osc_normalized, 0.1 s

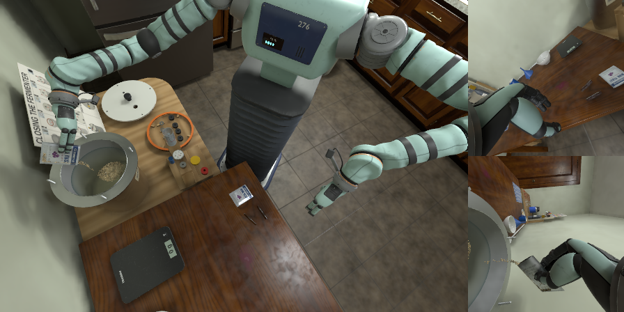R 627 -414 322, 72 -3 -69, 43 81 40, 4, tips 13 29 104, 17 45 105, 4 45 106. L 411 289 223, 0 0 -100, -97 26 0, 32, tips 13 -17 104, 17 -61 105, 3 -62 105. Base. Camera 686 90 868, -42 -13 -90, -44 90 7

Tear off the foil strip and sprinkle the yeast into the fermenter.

[-0.009, 0.027, 0.005, -0.073, -0.041, 0.032, 1.00, 0.000, 0.000, 0.000, 0.000, 0.000, 0.000, 0.000, 0.000, 0.000, 0.000, 0.000, 0.000, 0.000, 0.000, 0.000, 0.19, 0.000, 0.000, 0.000, 0.000, 0.000, 0.000, 0.000, 0.000, 0.000, 0.000, 0.000, 0.000]
